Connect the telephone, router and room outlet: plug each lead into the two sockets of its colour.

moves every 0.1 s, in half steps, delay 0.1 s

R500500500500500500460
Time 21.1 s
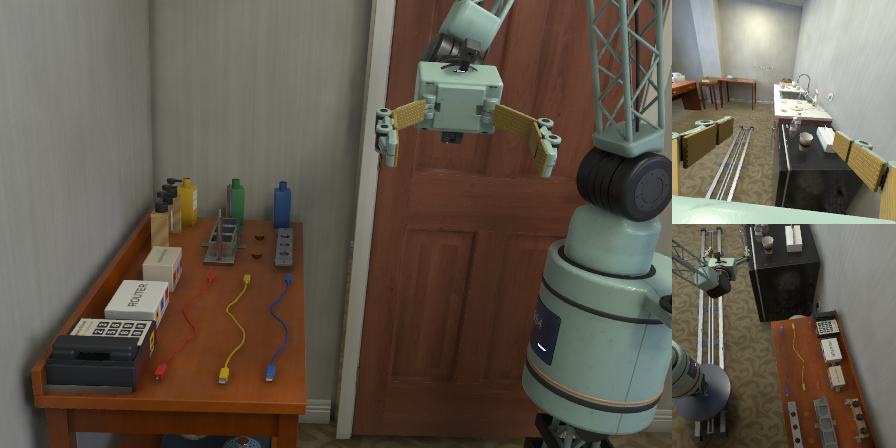C519 R543536430494526404400502507176e605412532

R496504505503502501460
R490510515505504504460
R479518531510508508500
R466530545518512510460
R457538560524516514460
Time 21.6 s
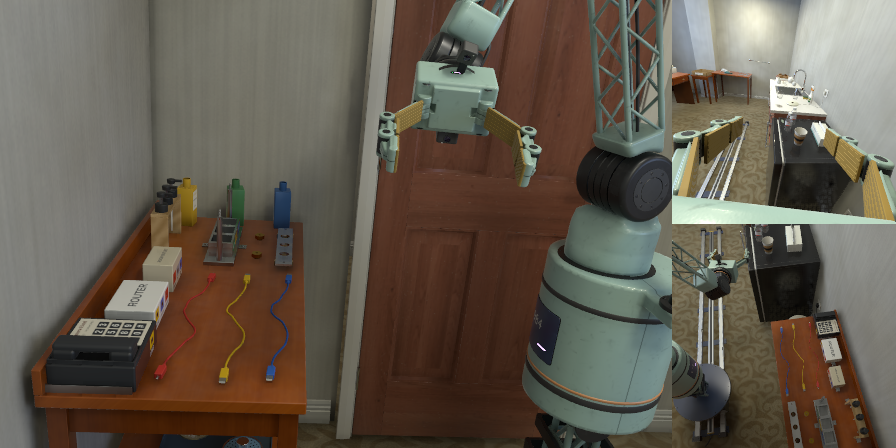C519 R540539435489530405401498511143e606412534

R448546573529520518460
R442552578533520517460
R440552579535518516460
R440554579536518514460
R441554581538518513460
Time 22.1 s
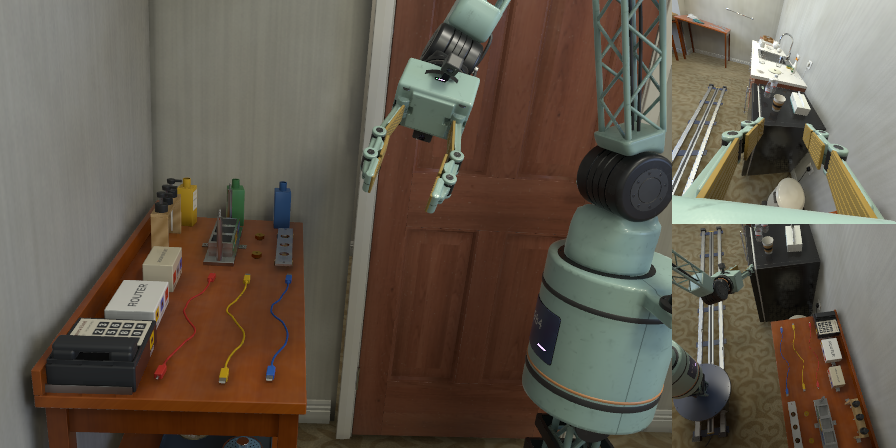C519 R526552455470549418405479522071e611410539

R441554581539516512464
R441554581541514511500
R439554582540514509500
R439554582539514507500
R441554581540512504500
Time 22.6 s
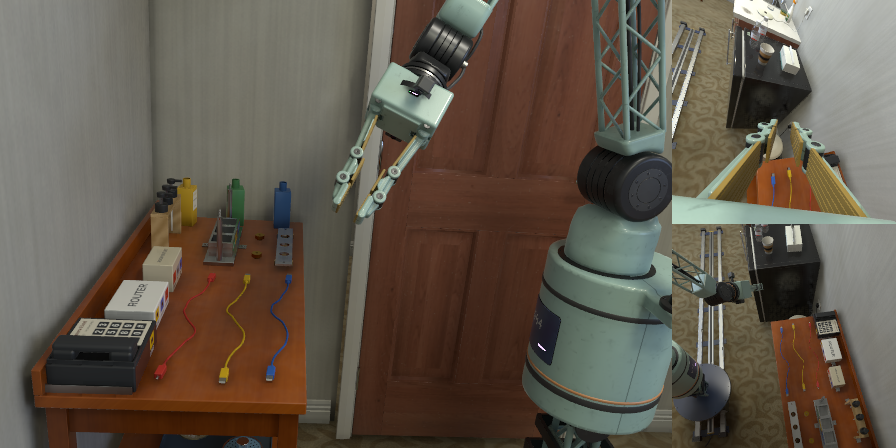C519 R510566477457568441410463523028e610410541

R441552581540512504500
R441552581540512504500
R441554581540510502500
R441554581541508499500
R439550582541508499500
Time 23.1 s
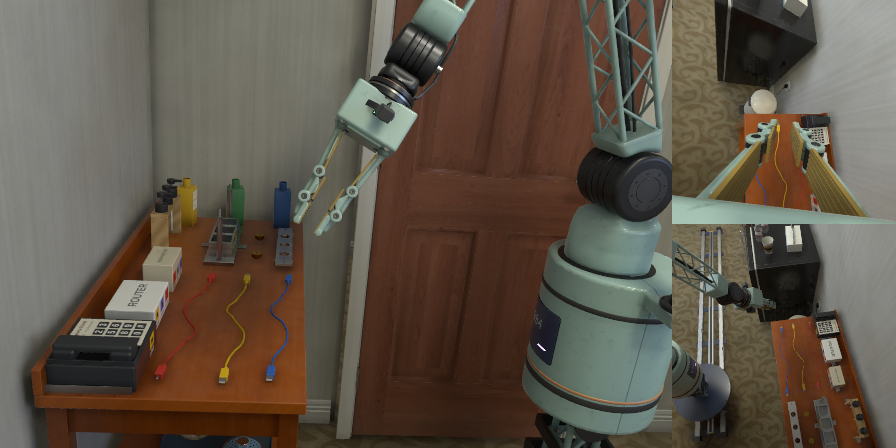C519 R495582499453583469412455515028e600413539

R438548580541508499500
R440548579540508497500
R438546580539508496500
R438546580540506493500
R440546579539506491500
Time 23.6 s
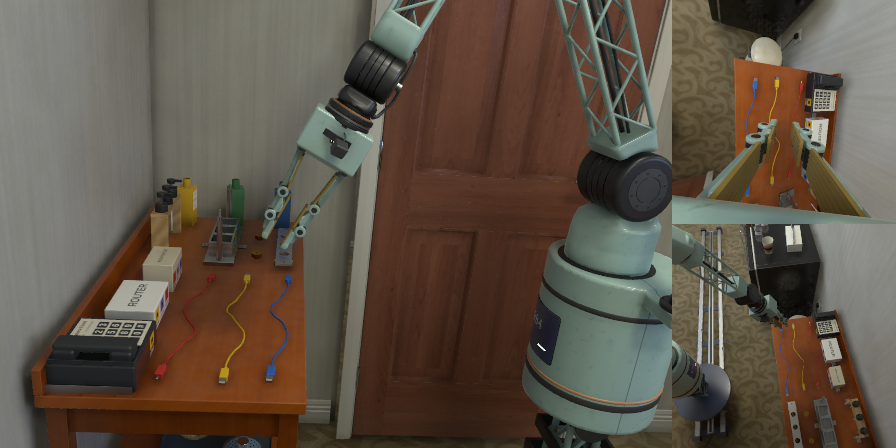C519 R478598523457590503410457502028e578423534

R440548579539506491500
R440550579539506491500
R439552578539506491500
R442552578538506489500
R442552578538506489500
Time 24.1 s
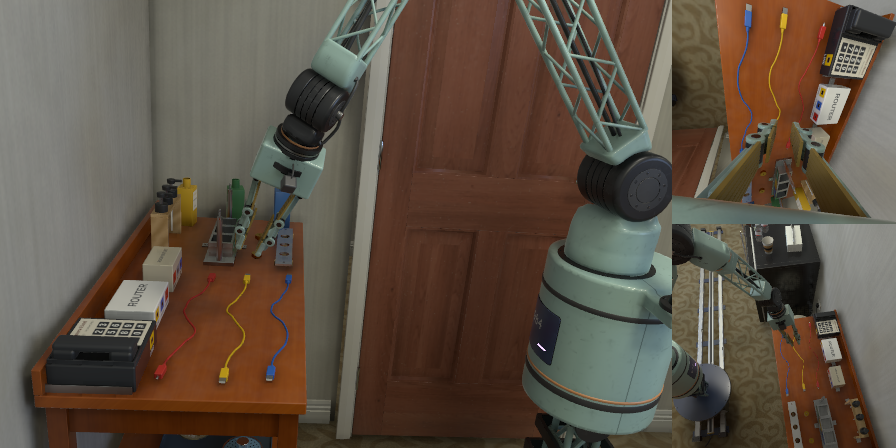C519 R464611542467590530406467494028e559436531

R443554580537506488500
R442556578537508488500
R443556580535508489500
R442556578534508487500
R443556577534508487500
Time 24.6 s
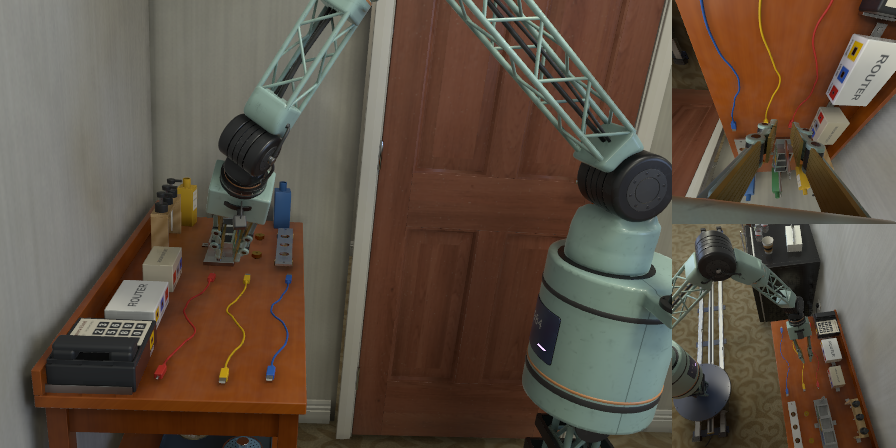C519 R449625564483581557401484493028e534459528

R444556575532510488500
R449552572529510490500
R454546564525508492500
R464536549522506494500
R475526533514504496500
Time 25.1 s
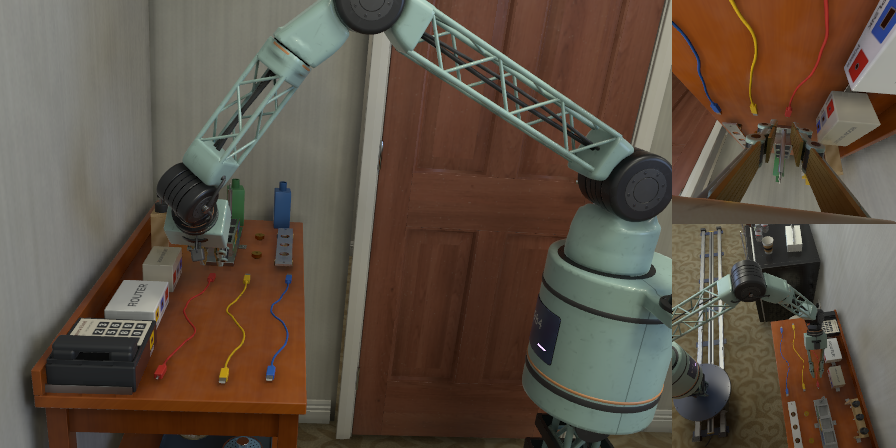C519 R436639583501567574400499502028e512489530

R487514517509500499500
R493506509
R498502501504498502500
R500500500
hold
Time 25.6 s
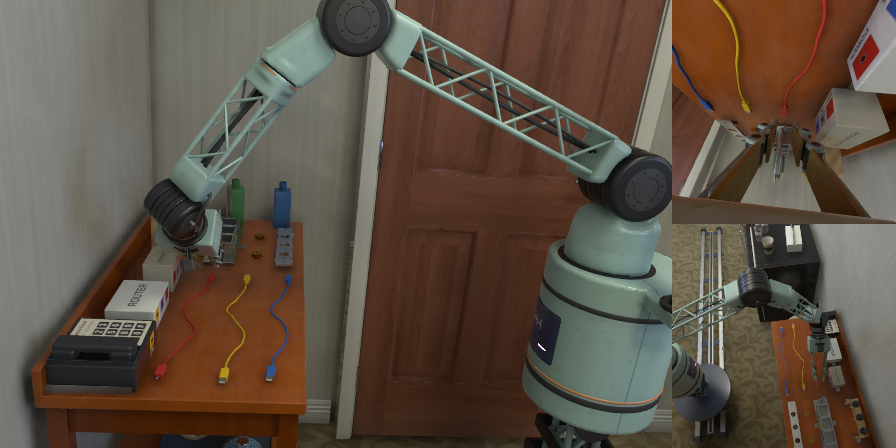C519 R433642586503563578400500503028e507499531

hold
R501508502
R505518504
R504530511
R503538517
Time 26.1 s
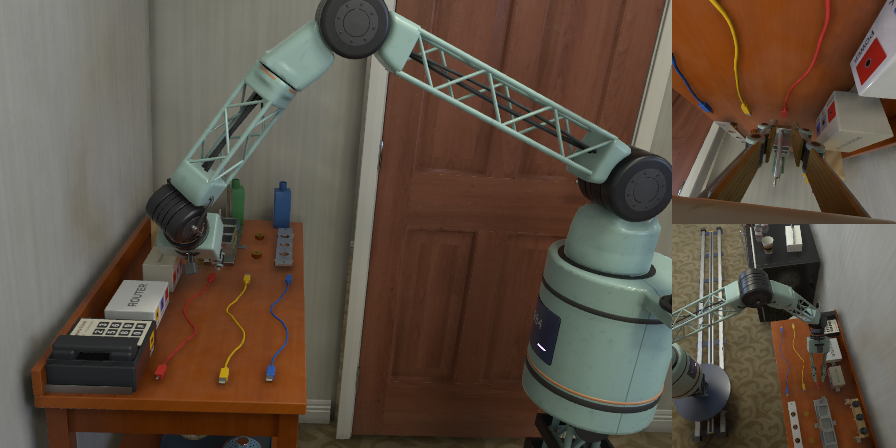C519 R434644587502562578400500503028e507500531

R501536518
R502528515
R501518509
R500514504500500500472
R501506502
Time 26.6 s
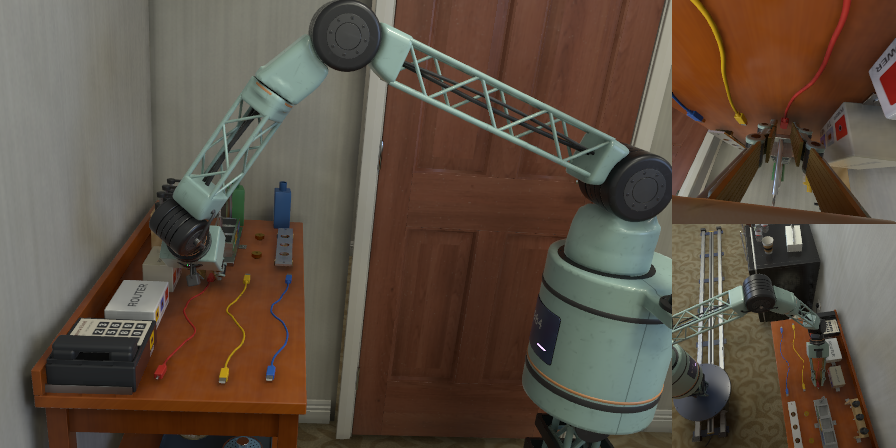C519 R434652591503562578400500503028e504506533

hold
hold
hold
hold
R500498500
R500490500
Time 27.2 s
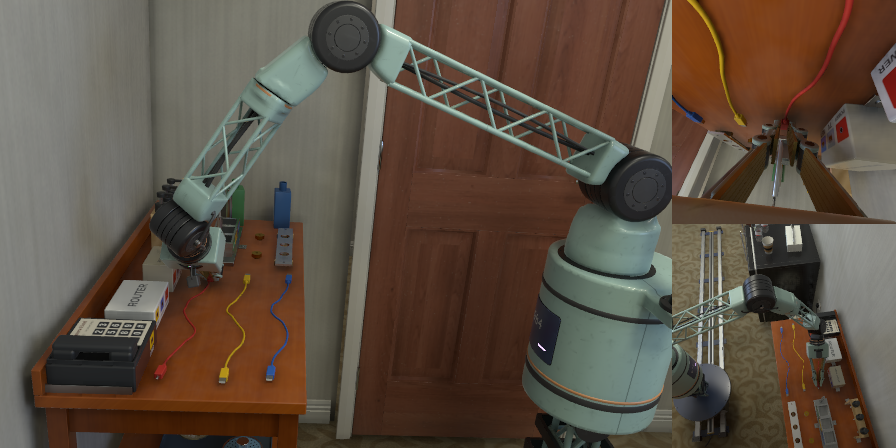C519 R434652591503562578400500503014e504506533

R499478498500496500500
R498464497498486501500
R499454494498474501500
R500454493500462500500
R501462490500454500500
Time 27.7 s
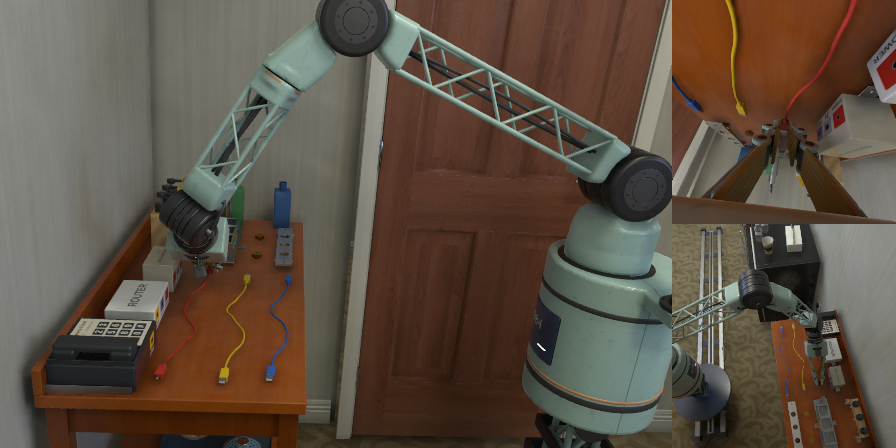C519 R434645590494563578400500493014e508497533

R500474488500450500500
R500480488499450498500
R500486488499452498500
R500490488499454498500
R498492489497456499500
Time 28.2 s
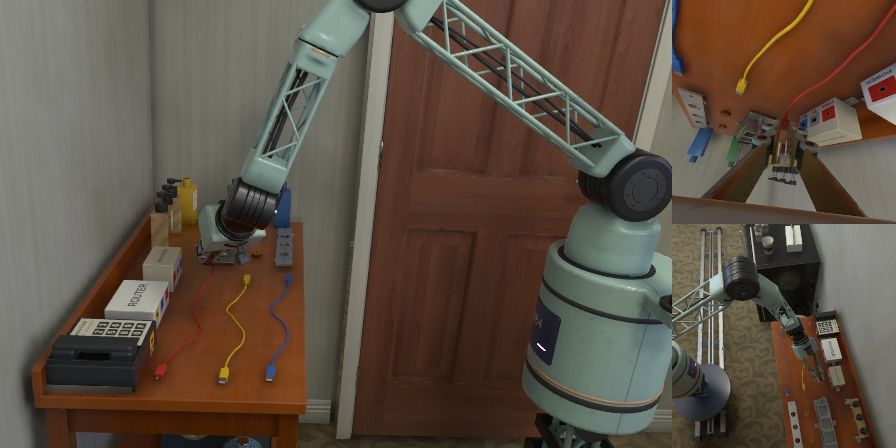C519 R434638587457562566416500445014e519477537

R499496491497456499500
R499496491497456499500
R499500491497456499500
R499502491500456500500
R498504489498456501500
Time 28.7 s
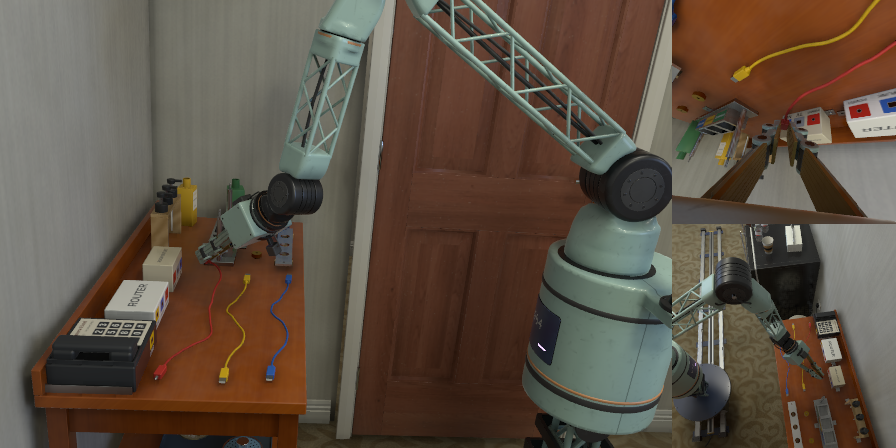C519 R434637584435563544444501417014e522471549

R497506490498456501500
R497512490497454499500
R494516490497452499500
R492522491497452502500
R484526493497456502500
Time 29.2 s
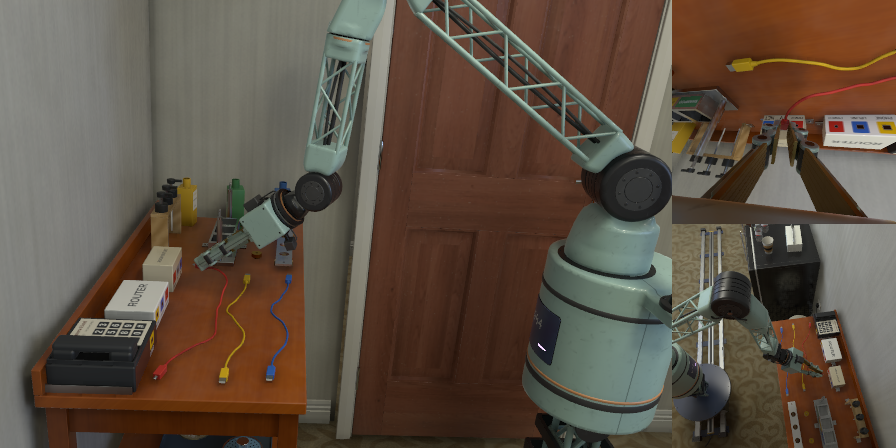C519 R434640581425563519477502403014e523471563

R478524494497464502500
R477520497497476499500
R480512502498486501500
R486506504
hold
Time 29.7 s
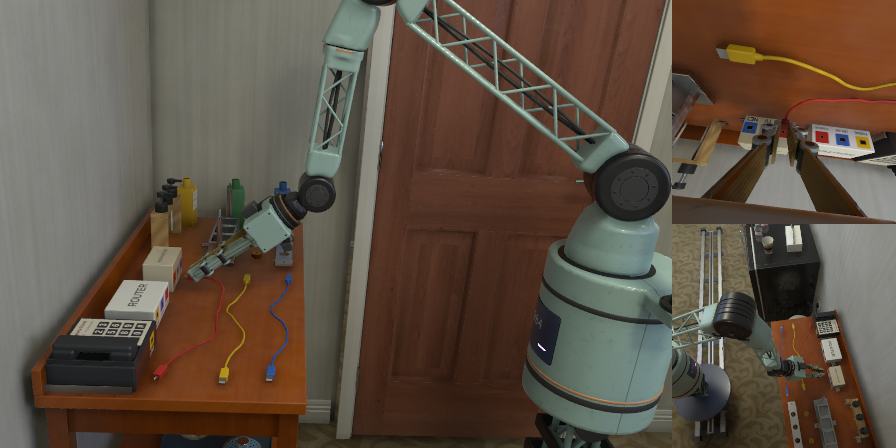C519 R430646579422563497504500400014e521477577

hold
R498500501500500500500
hold
hold
hold
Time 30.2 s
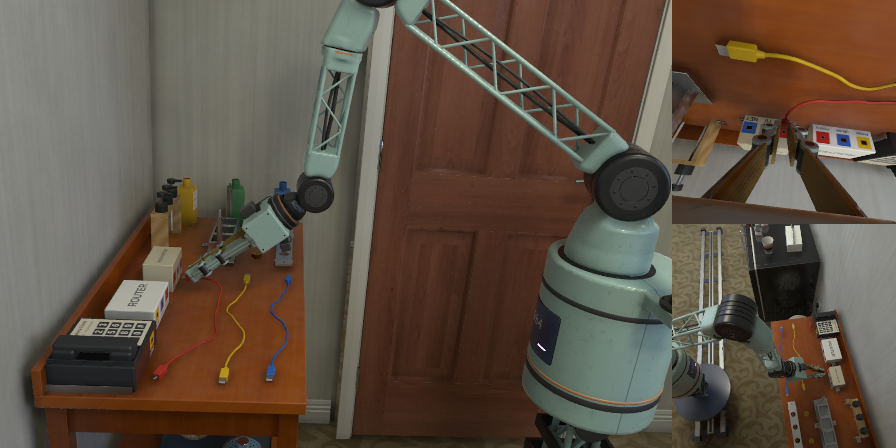C519 R430646579422563496505500400014e520478577

R497500499
R492500498
R489500497
R489500497
R490500499
R490502499
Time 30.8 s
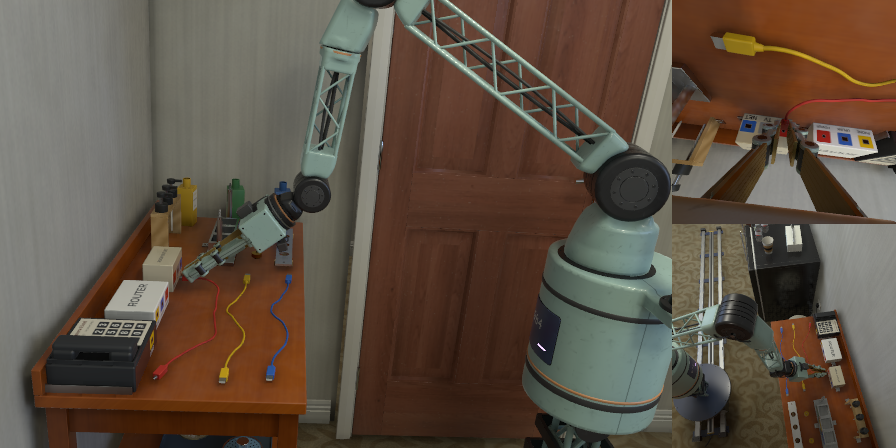C519 R427646579422563496505500400014e520478577

R490500499
R488500500
R488500500
R488500500
R486500499
